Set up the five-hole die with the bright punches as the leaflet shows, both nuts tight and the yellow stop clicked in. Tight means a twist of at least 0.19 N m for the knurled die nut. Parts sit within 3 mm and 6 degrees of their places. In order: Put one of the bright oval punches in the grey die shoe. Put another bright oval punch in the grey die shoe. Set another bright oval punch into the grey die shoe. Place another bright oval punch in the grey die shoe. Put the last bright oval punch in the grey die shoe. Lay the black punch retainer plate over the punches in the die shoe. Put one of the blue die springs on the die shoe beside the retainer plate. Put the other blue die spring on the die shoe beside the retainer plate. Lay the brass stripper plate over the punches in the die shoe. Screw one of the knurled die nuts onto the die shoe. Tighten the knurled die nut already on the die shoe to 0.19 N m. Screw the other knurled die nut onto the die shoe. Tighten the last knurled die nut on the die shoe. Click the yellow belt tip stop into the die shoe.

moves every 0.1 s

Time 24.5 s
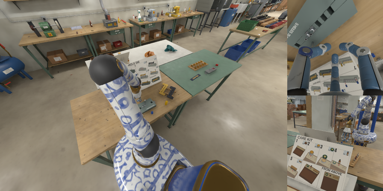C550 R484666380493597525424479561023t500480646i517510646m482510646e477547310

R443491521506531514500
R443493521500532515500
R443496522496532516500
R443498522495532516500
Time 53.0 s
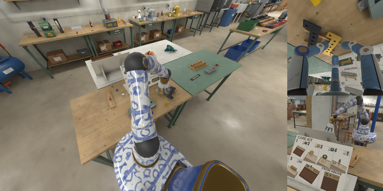C550 R548663405510594532417490554036t500474646i523513646m478513647e498557336

R553508539490499501500e527549547
R552512538486499503500e540558546
R545516532485499505500e548562539
R536520526485499506500
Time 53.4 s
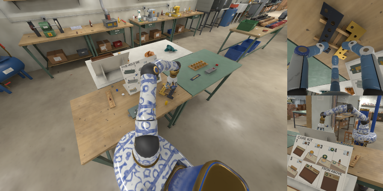C550 R570668420505599511416498554036t500474646i523513646m478513647e513580354

R525522517488499506500
R513524509492500504500
R504519503497500502500
R500510501499500501500
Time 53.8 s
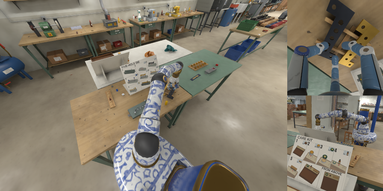C550 R575676423501600500416501554036t500474646i523513646m478513647e528598359

hold
hold
hold
Rt500493501
hold
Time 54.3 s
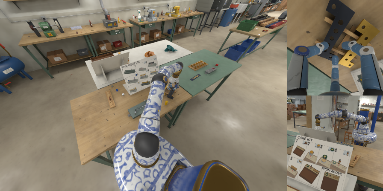C550 R575677424500600500416500554037t500473647i523513646m478513647e528599359

Rt500493501
Rt500494500
Rt500494500
Rt500494500
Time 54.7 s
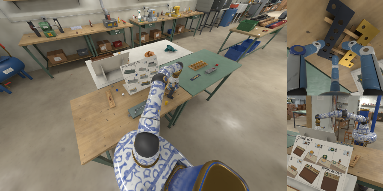C550 R575677424500600500416500554043t500464647i523513646m478513647e528599359

Rt500494500
Rt500494500
Rt500494500
Rt500494499
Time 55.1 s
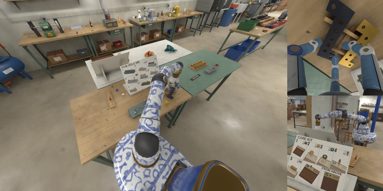C550 R575677424500600500416500554048t500457647i523513646m478513647e528599359

Rt500495499
hold
R500501499
R499509498
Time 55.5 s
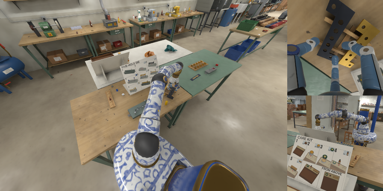C550 R576677423500600500416500554051t500452646i523513646m478513647e528599359

R498516497500499500500
R498520497
R499519498
R499517499
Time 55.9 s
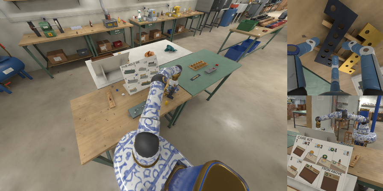C550 R575684422500600500415500553051t500452646i523513646m478513647e528601360

R500514499
R500508499
hold
hold
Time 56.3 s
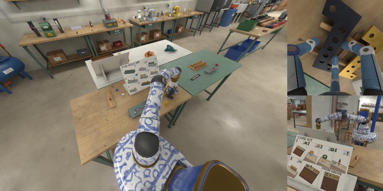C550 R575688422500600500415500553051t500452646i523513646m478513647e528603360

hold
Rt500509501
Rt500506502
Rt500506502
Rt500507501
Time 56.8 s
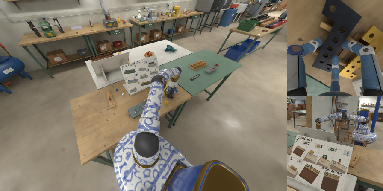C550 R575688422500600500415500553046t500458648i523513646m478513647e528603360

Rt500509501
Rt500509500
Rt500510500
Rt500511499m499500500
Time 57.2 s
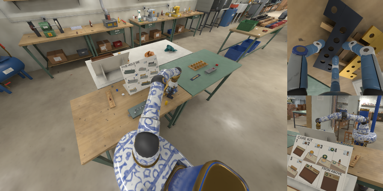C550 R575688422500600500415500553043t500465649i523514646m478514647e528603360

hold
Ri501497501m498497500
Ri501495500m498495499
Ri501492500m498492499
R500499500501500500500i500491499m499492499
R499490500502500499500
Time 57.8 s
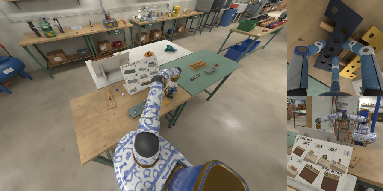C550 R575688422500600500415500553043t500467650i523514647m476514647e527603360

R497478498503501498500
R486467491507502497500e468456493
R475461483511504496500e452440485
R462463474511505496500
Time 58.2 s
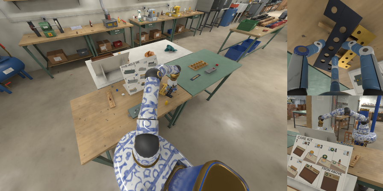C550 R570677419504599510417497556043t500466650i523513647m476513647e515586357

R455469469510507497500
R450476466507508500500
R449480466503508502500
R449484467501508503500e465470466
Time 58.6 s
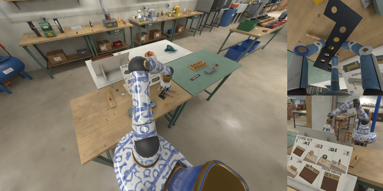C550 R550666406506597522423491563043t500466650i523513647m476513647e498564343

R448487467500509504500
R447490466499509504500
R448492466498509504500
R448494467497508505500e475485467
